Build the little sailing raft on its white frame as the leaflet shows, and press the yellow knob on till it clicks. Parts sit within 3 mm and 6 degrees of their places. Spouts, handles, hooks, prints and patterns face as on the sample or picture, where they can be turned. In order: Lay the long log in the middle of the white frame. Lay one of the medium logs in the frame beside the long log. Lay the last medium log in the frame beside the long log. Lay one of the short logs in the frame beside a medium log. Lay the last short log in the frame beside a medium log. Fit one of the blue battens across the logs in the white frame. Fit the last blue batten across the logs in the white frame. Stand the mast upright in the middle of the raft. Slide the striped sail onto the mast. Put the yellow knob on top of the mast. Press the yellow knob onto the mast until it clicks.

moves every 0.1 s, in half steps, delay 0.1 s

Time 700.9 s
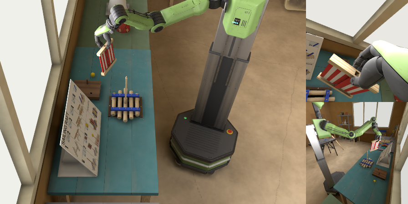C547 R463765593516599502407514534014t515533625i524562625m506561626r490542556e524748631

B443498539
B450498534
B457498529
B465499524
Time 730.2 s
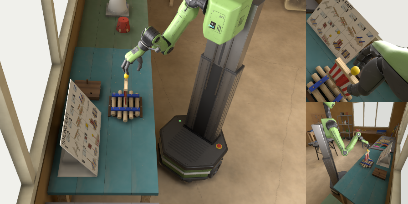C547 R497799590500600499409500458049t515515624i524579626m507579626r490540566e542800651

R500506500
R500510500500498500500
R502514500
R502514500
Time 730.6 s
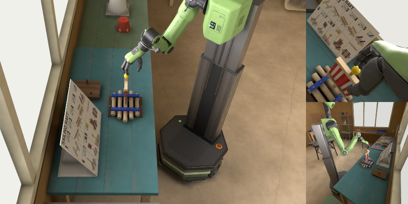C547 R497801590500600500410500457049t515515624i524579626m507579626r490540566e543800652

R500514500
R498512500
R498516500
R498520500
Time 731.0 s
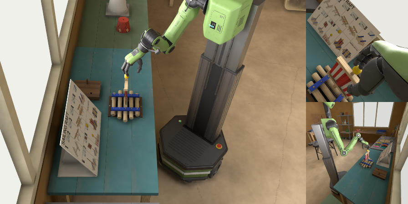C547 R497802590499600499410499457048t515515624i524579626m507577624r490540566e544800653

R498522500
R498524500m500505502
R500526500m500506504
R500528500503500495500m500508505
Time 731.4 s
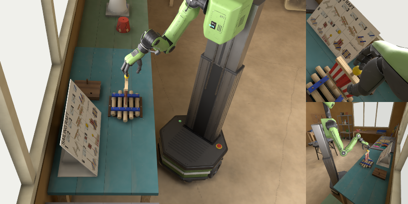C547 R497803590498600498410497457047t515515624i524579626m506574622r490540566e544800655

Rm500510506
R500528500m500511506
Rm500513507
Rm500514507
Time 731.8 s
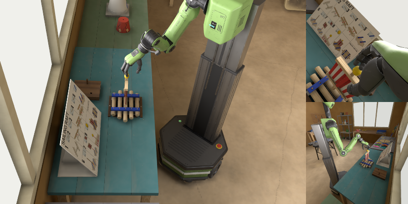C547 R496803590497600498410496456047t515515624i524579626m506574622r490540566e544800655

Rm500515507
Rm500514506
Rm500513506
R502532498505500491500
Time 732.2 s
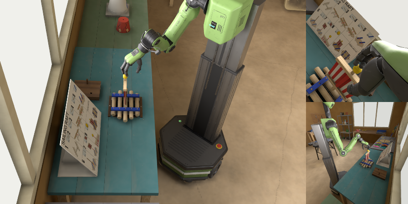C547 R496803590496600497410495456051t515515624i524579626m506582625r490540566e544800656

Rm500506505
Rm500499503
R506530497m500493502
R507526495m500487501
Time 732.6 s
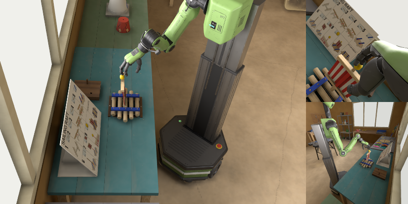C547 R496803590495600497410494456057t515515624i524579626m506595628r490540566e544800656

R507522495m500484500
R507518495506502489500m500483500
R507514495m499486500
R507510495m499492500
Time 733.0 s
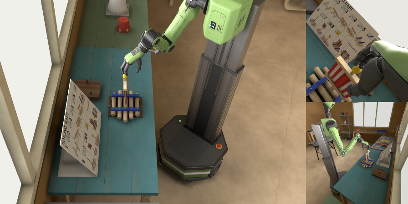C547 R496802591496600498410496456048t515515624i524579626m506577626r490540566e544800656

R505508495m500498501
R503504495501502494500m500503501
R502500498501502496500m500505501
R502488498m500507501
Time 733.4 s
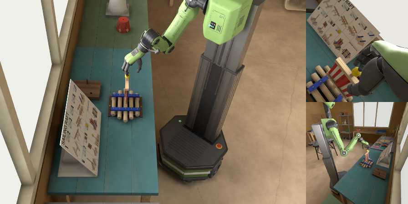C547 R497802590499600499410499457045t516515624i524579626m506572625r490540566e544800654

R502474498500502498500m501506501
R502460500498504500500m501504500
R503450504497502505500m500501499
R505448509492502511500
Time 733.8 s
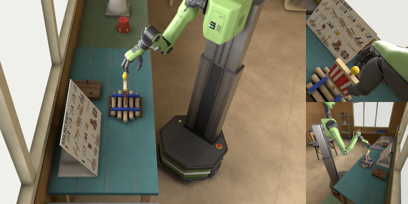C547 R497794590498600498409498459049t516515624i524579626m507579626r490540566e540798650

R508456515486502516500
R510468515486500516500
R510478511490498512500
R507488505493500507500
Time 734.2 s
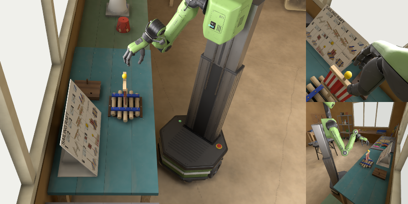C547 R498787593488599489410485460049t516515624i524579626m506578625r490540566e539798654

hold
R500500498500500500500
hold
hold
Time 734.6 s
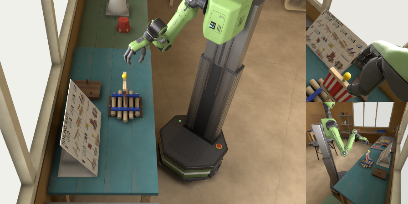C547 R499786593487598487410483460049t516515624i524579626m506578625r490540566e539798656

R498506498502500498500
R495514497503500495500
R489526492509500493500
R484538486512500488500
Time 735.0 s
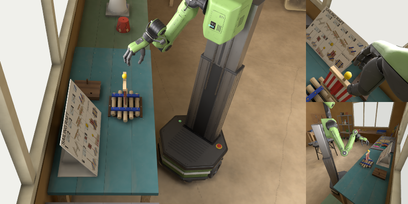C547 R498788592489599489410485460049t516515624i524579626m506578625r490540566e539798655

R484546484514500486500
R486548486512500486500
R493540491509500491500
R497532496
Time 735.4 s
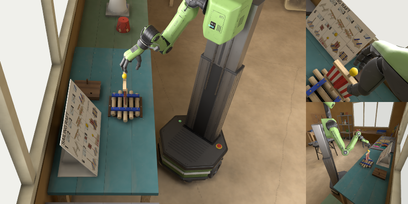C547 R495798589499600499409499459049t516515624i524579626m506578625r490540566e540799651

R500522500502498498500
R500514500
R500510500
R500506500
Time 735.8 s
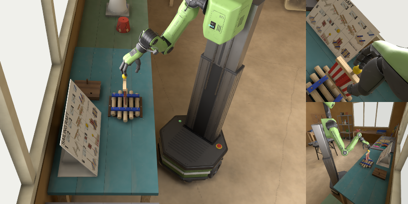C547 R495802589500600500409500458048t516515624i524579626m506578625r490540566e542800652

Rm500501500
hold
R500504500500500500500m500502501
hold
hold
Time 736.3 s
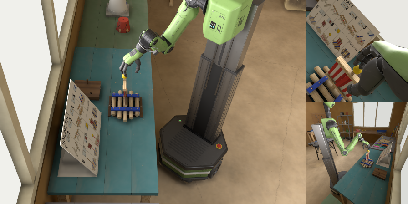C547 R495802589500600500409500458049t516515624i524579626m506578625r490540566e542800652

R502504500m501502501
R504504499
R508504501500498500500
R510504501
R510504501502498498500m500501501
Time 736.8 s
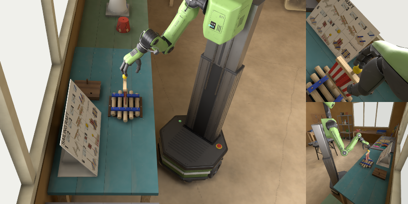C547 R496802590499600500410499457049t516515624i524579626m507579625r490540566e543800652

R508504499502498498500
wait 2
Rm499501501
R502502500
R502498498
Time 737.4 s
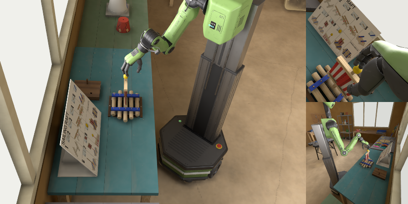C547 R497802590500600500410500456049t516515624i524579626m506579625r490540566e544800652

R502492498
R502478498500502500500
R502464498
R505450495496500503500m500499499
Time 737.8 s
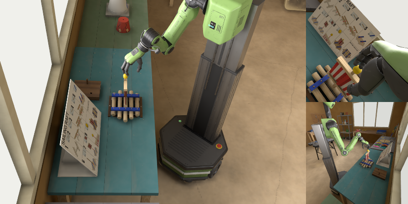C547 R497800590500600500410500457049t516515624i524579626m506580626r490540566e542800651

R511440490491498507500
R516438486487494510500
R520444485486490512500
R518460487487492510500
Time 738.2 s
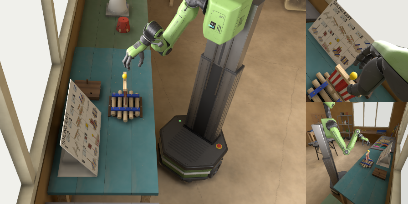C547 R499786587494600492411492454049t516515624i524579626m506579625r490540566e540798644

R513476492491494507500
R508488497
R504496497498500500500
R500500498498500500500
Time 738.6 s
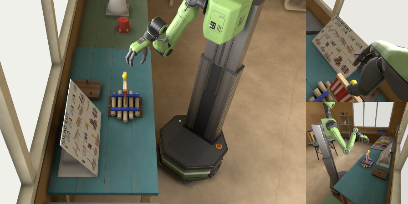C547 R502782586490599487414485452049t516515624i524579626m506579625r490540566e540798643

hold
hold
R496510503502502498500
R490522503505504495500
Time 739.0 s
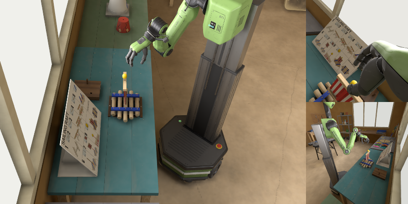C547 R502782585490598486414484452049t516515624i524579626m506579625r490540566e541798644

R485536506509506493500
R479550509513508490500
R475556512515510490500
R478554513513508490500
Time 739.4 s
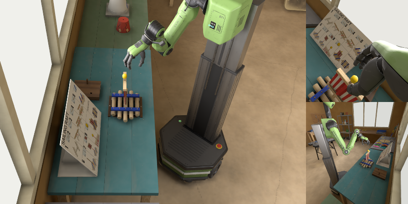C547 R498791587496600494411494456049t516515624i524579626m506579625r490540566e540798647

R485548510509506493500
R493538507
R499526504502500500500
R500518502
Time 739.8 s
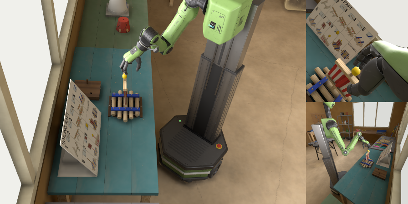C547 R495800589500600500409500459049t516515624i524579626m506579625r490540566e541799650

R500510500
R500506500
R500504500
Rm501501501
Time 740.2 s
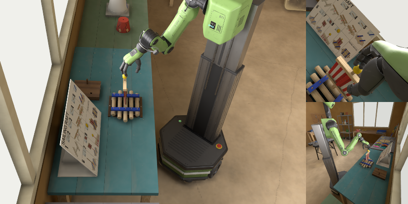C547 R495802589500600500409500458049t516515624i524579626m506578625r490540566e542800652

Rm501501501
hold
hold
R504502499500498500500
R506502499
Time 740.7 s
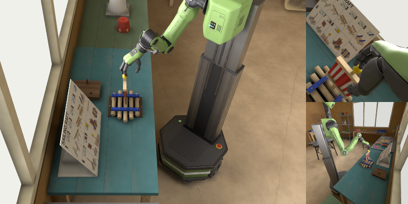C547 R495802590500600500409500458049t516515624i524579626m507578625r490540566e542800652

R508504499m500502501
R508504499500498498500
R508504499
R506504499502498498500
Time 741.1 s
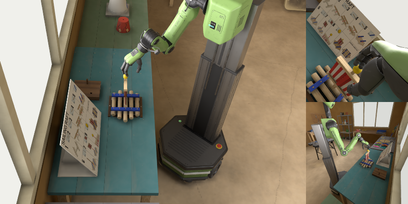C547 R497802590500600500410500457049t516515624i524579626m507579625r490540566e543800653

hold
R502504498
Rm499502501
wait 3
R502502498
R502498498m501501501
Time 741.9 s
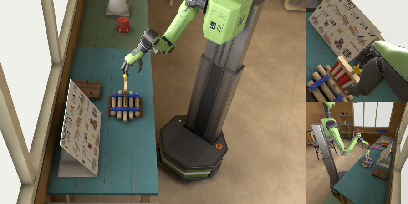C547 R497802590500600500410500456049t516515624i524579626m506579625r490540566e544800652

R502492498
R502480498500502500500
R502466498m500499499
R505450495496500503500
